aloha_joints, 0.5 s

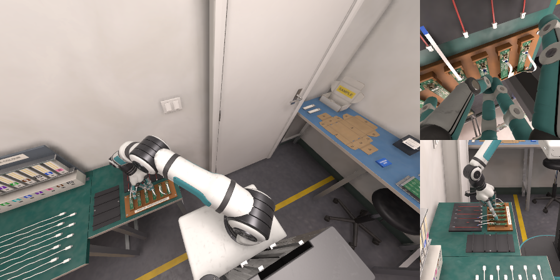R joints -40 71 64 1 76 -165, 468 350 861, -40 -31 -86, -81 -33 49, 0, tips 0 -6 148, 98 -32 140, 6 3 150, -5 3 150, -98 -32 141. Torso joints 790. Base. Camera 13 159 1731, 58 -26 -77, -40 -92 0
[-0.697, 1.238, 1.110, 0.024, 1.323, -2.878, 0.00, 0.000, -0.006, 0.148, 0.098, -0.032, 0.140, 0.006, 0.003, 0.150, -0.005, 0.003, 0.150, -0.098, -0.032, 0.141, 0.790, 0.000, 0.000, 0.000]

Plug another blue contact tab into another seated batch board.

[-0.696, 1.238, 1.110, 0.024, 1.323, -2.879, 0.00, 0.000, 0.002, 0.144, 0.098, -0.031, 0.140, -0.002, -0.002, 0.146, 0.002, -0.003, 0.146, -0.098, -0.032, 0.140, 0.790, 0.000, 0.000, 0.000]
